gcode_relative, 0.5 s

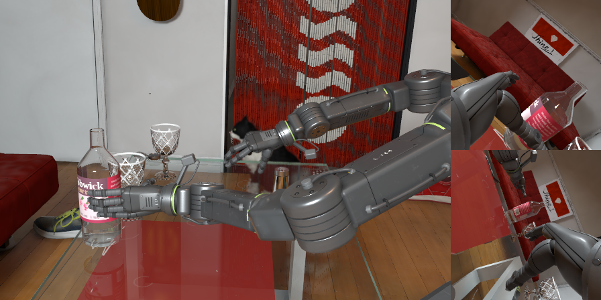R 618 217 504, 50 19 -84, 23 91 34, 81, tips 13 -11 103, 20 89 104, 5 90 105, -8 33 56, -18 32 50. L 628 558 527, 99 -4 -11, -4 -100 0, 81, tips 13 31 89, 17 -110 89, 3 -111 91, -11 -111 88, -26 -104 72. Camera -279 1041 933, 73 -62 -30, -64 -77 3

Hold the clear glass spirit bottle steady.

T1 G91 G1 X-22.4 Y-36.9 Z-30.1 A-6.9 B19.4 C-21.4 S80.6
